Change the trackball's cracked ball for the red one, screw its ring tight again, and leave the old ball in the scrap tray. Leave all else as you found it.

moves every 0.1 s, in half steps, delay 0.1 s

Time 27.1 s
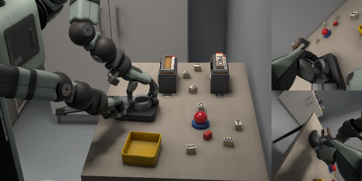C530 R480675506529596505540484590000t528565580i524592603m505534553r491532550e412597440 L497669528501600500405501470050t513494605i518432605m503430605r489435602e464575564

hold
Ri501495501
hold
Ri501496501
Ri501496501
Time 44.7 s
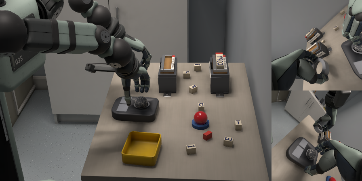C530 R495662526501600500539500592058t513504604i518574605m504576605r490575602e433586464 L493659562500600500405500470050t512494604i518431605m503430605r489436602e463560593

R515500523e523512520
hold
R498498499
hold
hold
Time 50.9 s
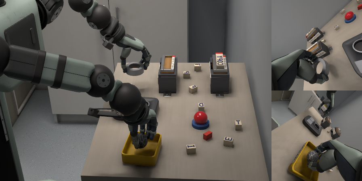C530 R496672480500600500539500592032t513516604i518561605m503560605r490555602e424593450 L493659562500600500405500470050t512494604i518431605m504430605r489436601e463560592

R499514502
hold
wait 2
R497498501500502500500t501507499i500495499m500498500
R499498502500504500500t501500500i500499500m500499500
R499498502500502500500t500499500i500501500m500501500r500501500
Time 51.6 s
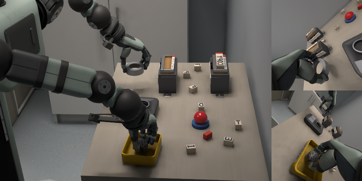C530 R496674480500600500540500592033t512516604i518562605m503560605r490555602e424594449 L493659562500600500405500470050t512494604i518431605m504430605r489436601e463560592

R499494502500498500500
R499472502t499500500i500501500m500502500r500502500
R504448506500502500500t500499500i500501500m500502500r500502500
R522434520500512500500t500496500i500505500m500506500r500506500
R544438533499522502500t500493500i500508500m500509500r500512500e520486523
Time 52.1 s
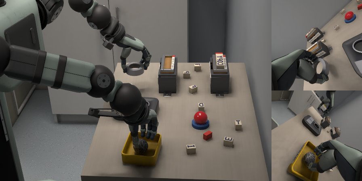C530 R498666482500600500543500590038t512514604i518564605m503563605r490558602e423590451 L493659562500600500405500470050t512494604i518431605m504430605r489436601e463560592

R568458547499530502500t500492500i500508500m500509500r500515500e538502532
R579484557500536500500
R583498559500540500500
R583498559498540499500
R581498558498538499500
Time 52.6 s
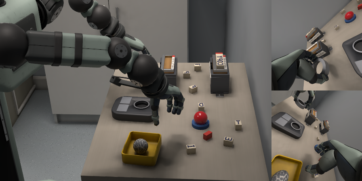C530 R516660494499600500567500575054t512506604i518572605m503572605r490572602e435592463 L493659562500600500405500470050t512494604i518431605m504430605r489436601e463560592

R581498558498538499500
R583500557501540498500
R577504552501538498500
R551518536498526499500
R524528519498512499500
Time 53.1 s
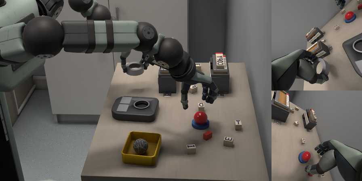C530 R537662510499600500588501547054t512506604i518572605m503572605r490573602e448598483 L493659562500600500405500470050t512494604i518431605m504430605r489436601e463560592

R507522504
hold
hold
hold
hold
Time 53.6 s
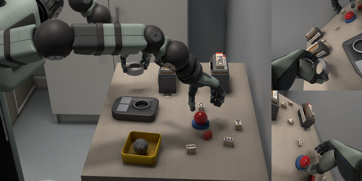C530 R539665510500600500589500546054t512506604i518572605m503572605r490573602e449600485 L493659562500600500405500470050t512494604i518431605m504430605r489436601e463560592

R497498501
R494508499t501504500i500497500m500496500r500497500
R487526498501502498500t501506500i500495500m500495500r500495500 Lt499481498m499506499r501503500
R486540497m500495500
R490540497t500505500i500495500m500495500r500495500
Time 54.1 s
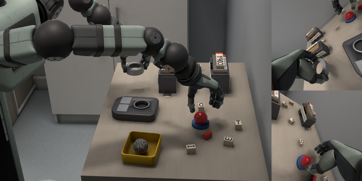C530 R538669510500600500589500545047t513509604i518569605m503569605r490569602e449602482 L493659562500600500405500470050t512494604i518431605m503430605r489436602e463560592

R496530500t500504500i500495500m500495500r500495500
R498514499t500504500i500495500m500495500r500495500
R497502501t500504500i500495500m500495500r500495500
Rt500504500i500494500m500495500r500495500
Rt500501500i500494500m500495500r500495500
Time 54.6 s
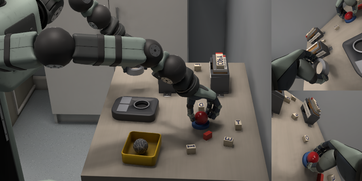C530 R537674510500600500589500545035t513514605i518562606m503561606r490562602e449604482 L493659562500600500405500470050t512494604i518431605m503430605r489436602e463560592

R498498499t500503499i499498499m500499499r500494500
Rt500510499i499497499m500499499r500496500
Rt501517497i499495498m500498499
Rt501515497i500493498
Rt501515497i500491498m500494499r500498500
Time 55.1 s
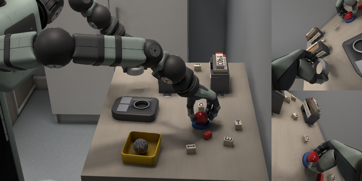C530 R537674510500600500589500545032t513517604i517561605m503561605r490556602e449604482 L493659562500600500405500470050t512494604i518431605m503430605r489436602e463560592

Rt501514497
hold
hold
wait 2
R496498498
hold
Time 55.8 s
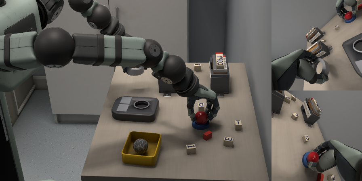C530 R537674510500600500589500545032t513517604i518561605m503561606r490554602e449604481 L493659562500600500405500470050t512494604i518431605m503430605r489436602e463560592

hold
hold
R496474500
R490450502500498500500
R471436513500488500500 Lm501506500
R447440525500476500500e478458473
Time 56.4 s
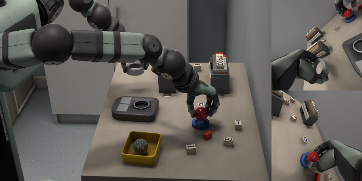C530 R536668510501600500589499546032t513517604i518561605m503561606r490554602e447598480 L493659562500600500405500470050t512494604i518431605m503430605r489436602e463560592

R433460532500466500500e471466463
R425482534500462500500e474478463
R423498538500462500500
R423500538500462500500
R423498538500462500500t500514497m501494498
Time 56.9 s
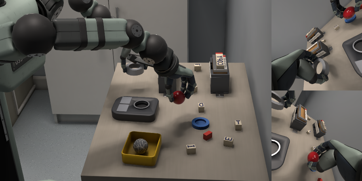C530 R518661519501600500570499571032t513517604i518561605m503561606r490554602e440591470 L493659562500600500405500470050t512493604i518431605m503430606r489436602e463560592

R421498537499462502500
R421500537499462502500
R427504535500464500500
R449514526500474500500
R471526513502486501500
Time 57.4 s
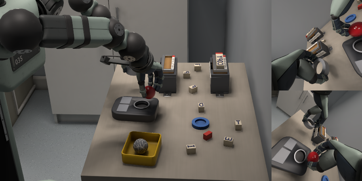C530 R498662528501600500542500591032t513517604i518561605m503561605r490554602e436587467 L493659562500600500405500470050t512493604i518431605m503430606r489436602e463560592

R488520505
hold
hold
R497498501
R497502501
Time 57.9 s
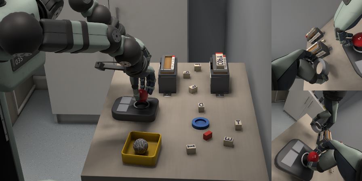C530 R497665529500600501540499592032t513517604i518561605m503561605r490554602e436588466 L493659562500600500405500470050t512493604i518431605m503430606r489436602e463560592

R500512500497498501500
R500524500
R499528502
R499524502
R497514501 Lt501481498
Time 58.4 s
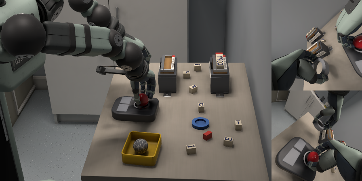C530 R497670529500600499539501592032t513517604i518561605m503561605r490554602e438591467 L493659562500600500405500470050t512493604i518431605m503430606r489436602e463560592

hold
hold
hold
R498500499500502500500t500507499i500496499m500497499
R498500499500504500500t500501500i500500501m500499500
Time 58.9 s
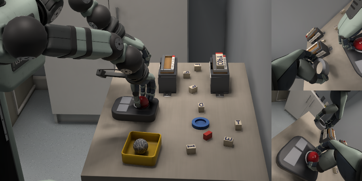C530 R497671529500600500540500592033t513516604i518561605m503561605r490554602e438591467 L493659562500600500405500470050t512494604i518431605m503430606r489436602e463560592

R498500499500502500500t500499500i500501500m500501500r500501500
R497496501500498500500e501506498
R498474499t500499500i500501500m500501500r500502500e495494497
R492452494501498498500t500499500i500501500m500501500r500502500e484480492
R474448467500500491500t500495500i500505500m500505500r500506500e456470463
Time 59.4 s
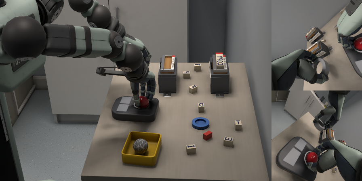C530 R496665528501600500539500592036t513514604i518563605m503563605r490556602e436589466 L493659562500600500405500470050t512494604i518431605m503430606r489436602e463560592

R451462438502502483500t500493500i500508500m500509500r500511500e431478432 L497498496
R437478415503502477500t500492500i500509500m500509500r500515500e409492413 L498498472
R430492407503502477500r500512500e397508411 L502500443
R430500407503502477500t500497500 L506500416
R437502415503502477500r500503500 L510500398
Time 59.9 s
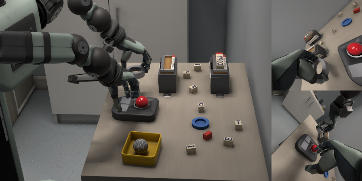C530 R483661507519598501540491591054t512506604i518572605m503572605r490572602e413588445 L494659551500600500405500470050t512494604i518431605m503430606r489436602e462562584

R452508439502502483500 L510500389
R469514463500500491500 L508502397
R487512487500500496500 L507512428
L506520461
L503514486
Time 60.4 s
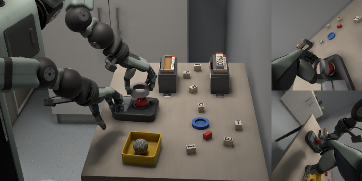C530 R476664497528596502540486591054t512506604i518572605m503572605r490573602e400593437 L497662529500600501405500470050t512494604i518431605m503430606r489436602e460569567

hold
hold
hold
L499500502
hold
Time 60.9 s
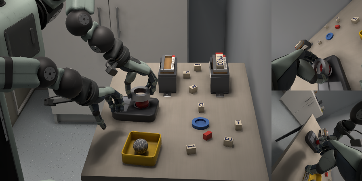C530 R476663497528596502540486591054t512506604i518572605m503572605r490573602e400593437 L497662528500600500405500470050t512494604i518431605m503430606r489436602e460569566

R501498503
R501498503
R501498503
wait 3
Rt504502501i500503500m500501500
Rt525515500i500513498m500509501r500504500
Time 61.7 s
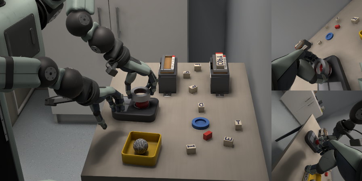C530 R476663497528596502540486591054t513506604i518572605m503572605r490573602e400593437 L497662528500600500405500470050t512494604i518431605m503430606r489436602e460569566

Rt543536489i502533489m500528498r499514500
Rt543555474i503539482m500546488r498530494
Rt520563462i503531482m500542484r496541483
Rt494553465m501526485r497531484
Rt486531479i501507494r498517488
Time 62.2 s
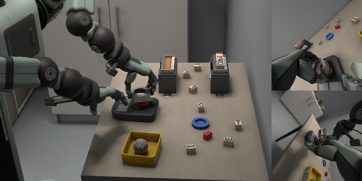C530 R476663497528596502540486591033t561573571i521615587m503622593r486613590e400593437 L497662528500600500405500470050t512494604i518431605m503430606r489436602e460569566

Rt489512493i501502499m500502498
Rt495498505i502494505m500479513r500493505
Rt493491511i502485512m500433511r502454516
Rt486486514i502480514m501412478r505419494
Rt481485511i502485509m501432454r506424461
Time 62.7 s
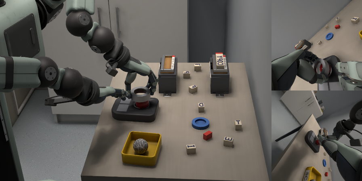C530 R476663497528596502540486591000t544578574i524605595m504562602r488575602e400593437 L497662528500600500405500470050t512494604i518431605m503430606r489436602e460569566

Rt485489506i501491505r504457448
Rt490495502i500493503
Rt496497500
Rt499498500m500500495
Rm500501496 L501506503
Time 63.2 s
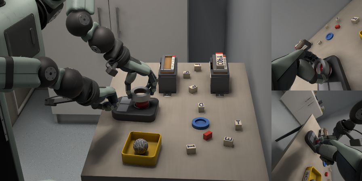C530 R476663497528596502540486591000t528568579i524593601m505533558r492532550e400593437 L497662528500600500405500470050t512494604i518431605m503430606r489436602e460569566

L503520504
L501530503
L499532502
L499524502
hold
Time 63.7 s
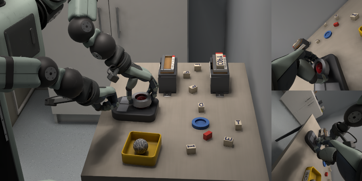C530 R476663497528596502540486591000t528566580i524592602m505534554r492532550e400593437 L497669528500600501405500470050t512494604i518431605m503430606r489436602e462573563

hold
hold
L499502502499516502500e512500512
L496500503499534502500
L496500503499562502500
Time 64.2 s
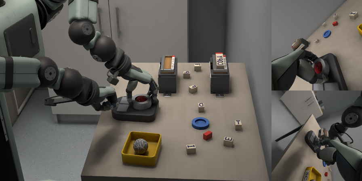C530 R476663497528596502540486591000t528566580i524592602m505534554r492532550e400593437 L497669528500600500403500477050t512494604i518432605m503430606r489436602e464572566

L496500503499586502500
L496500504498600499500
L496500504498602499500
L496500504499602502500e560518623
L496500504499602502500
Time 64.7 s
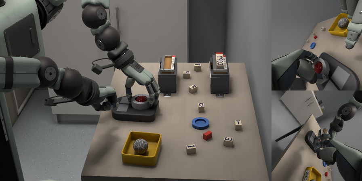C530 R476663497528596502540486591000t528566580i524592602m505534554r492532550e400593437 L496669528500600500415500553050t513494604i518431605m503430606r489437602e473570590

L496498507498602499500
L496498507498602499500
L499498506500602500500
R498502504 L499498506500602500500t498481498m501506498r500503499
R503512513 L500498504498602499500
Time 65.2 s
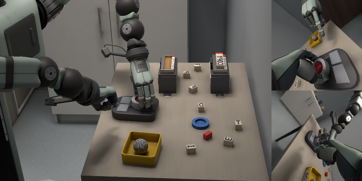C530 R476663497528596502540486591000t528566580i524592602m505534554r492532550e400593437 L496669529500600501499499600050t513494604i518431605m503430606r489437602e481578608

R506526523 L500500504497602501500
R510536529 L502498505500602500500
R510538529 L503498504500600500500
R506532523 L501498503500588500500
R503524517 L501498503500572500500
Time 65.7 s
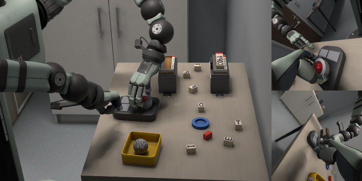C530 R478671503528596502540487591000t528566580i524592602m505534554r492532550e409595440 L496669530500600500572500569050t512494604i518431605m504430605r489437601e484583594

R501520512 L499498502500548500500
R502518510 L499498502500528500500
R502512505 L499498502500512500500
L499498502500504500500
R499506502
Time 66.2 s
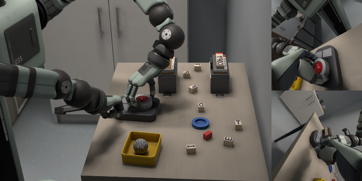C530 R479675506528596503540485591000t528566580i524593602m505534554r492532550e411597440 L496669530500600500590500544050t512494604i518432605m504430605r489437601e483584588

hold
R499506502 Lt499486499i500507499m500505499r500502499
R499508502 L499498502500502500500t500495500i500502500m500502500r500501500
R499510502 L499498502500504500500t500501500i500499500m500499500r500499500
R499512502
Ri501499501 L499500502498498499500i500499500m500499500r500499500
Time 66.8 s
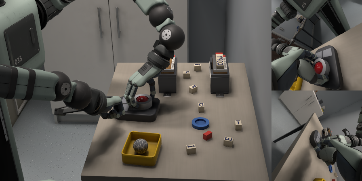C530 R479675506529596504539484591000t528566580i524593601m505534554r492532550e411597440 L496669530500600500591500542054t513496604i518430605m504429605r489436601e483584587

L501500503498492499500t499500500i500499500m500498500r500498500
Ri501498501 L501498503500488500500t499502500i500497500m500496500r500496500
L500498504499478502500t500506500i500492500m500493500r500491500
L501500503499464502500t500507500i500490500m500492500r500486501e508502538
L501500503500438500500t500504500r500488500
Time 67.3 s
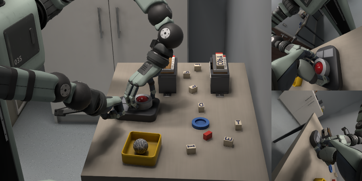C530 R479675505529596505539484590000t528566580i524593602m505534554r492532550e411598440 L496669530500600500579500561068t512502604i518422605m504422605r489424602e484584592

Ri501497501 L499500502500416500500t500501500r501492500
L497498501500404500500
R499510502 L497498501500400500500
L500498500500400500500
L501500498500402500500e489486522
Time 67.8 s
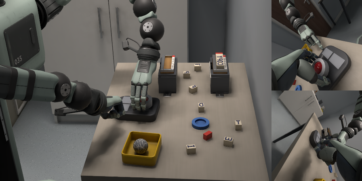C530 R479675506529596504540484590000t528566580i524593602m505534554r492532550e411598440 L496669530500600500513500599070t512502604i518420605m504420605r490419602e482579608

L501500498500402500500
L501498498500402500500
L503498499500400500500
L504500497500400500500
L504500497500400500500
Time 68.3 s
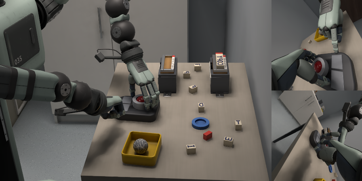C530 R479675506529596504540484590000t528566580i524593602m505534554r492532550e411598440 L496669529499600501430499572070t512502604i518420605m504420605r490419602e476571596

L503500499500400500500
Ri500497502 L504498500500400500500e454500386
L504500500500402500500
Ri500496502 L504500502500414500500
L503500504499428497500
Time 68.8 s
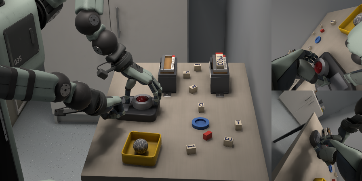C530 R479675505529596504539484590000t528566580i524593602m505534554r492532550e411598440 L497669528500600500401500487070t512502604i518420605m504420605r490419602e465571569

Ri500495501 L502500505498452499500
L501500503500474500500
Ri500496501 L501500503500488500500
hold
hold
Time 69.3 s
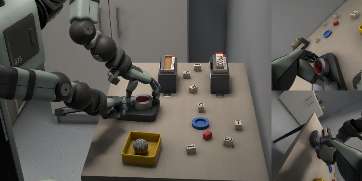C530 R479675506529596504539484590000t528566580i524593602m505534554r492532550e411598440 L497669528500600500405500470070t512502604i518420605m504420605r490419602e464574564

hold
hold
L503500504
hold
hold
Ri501496502
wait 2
Ri501496501 L500500504500502500500t500496500i500504500m500504500r500504500
Ri500495501 L498500504500506500500t500494500i500506500m500505500r500506500
L499500502500506500500m500505500
